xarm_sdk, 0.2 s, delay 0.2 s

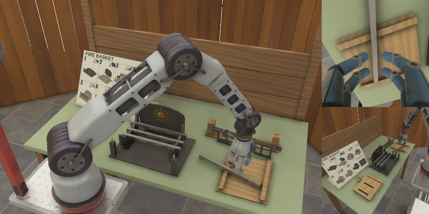R 620 -461 87, 4 0 -100, 95 -30 4, 24, tips 19 -20 147, 18 20 147, -18 20 147, -18 -20 147. Base. Camera -338 -549 1057, 74 32 -59, 38 -93 -4
arm.set_servo_cartesian([620.3, -460.6, 87.1, 177.8, -0.8, 72.8])
arm.set_gripper_position(163)
arm.move_thumb(18.6, -20.1, 146.6)
arm.move_index(18.4, 20.1, 146.9)
arm.move_middle(-18.4, 20.1, 146.8)
arm.move_ring(-18.4, -19.7, 146.8)
base.move(0.0, 0.0, 0.0)

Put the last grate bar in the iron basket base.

arm.set_servo_cartesian([620.1, -460.5, 78.1, 178.5, -0.7, 73.8])
arm.move_thumb(18.6, -20.2, 146.6)
arm.move_middle(-18.4, 20.2, 146.8)
arm.move_ring(-18.4, -20.0, 146.9)
base.move(0.1, 0.1, 0.0)
